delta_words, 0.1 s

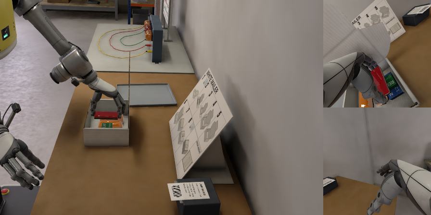R -306 623 801, 74 67 -6, 19 -30 -94, 104, tips 9 -10 133, 25 112 135, 7 113 135, -11 113 131. L -178 665 1222, -1 100 1, -100 -1 -7, 85, tips 10 2 134, 25 -99 136, 7 -100 135, -12 -96 131. Base. Camera 779, 2 46 89, 100 -5 0

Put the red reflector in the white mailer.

R right 0i500500500m500500500r500500500 L near 7 tipaway 0 close 15t496479501i499514500m500507500r500500500 B500500500
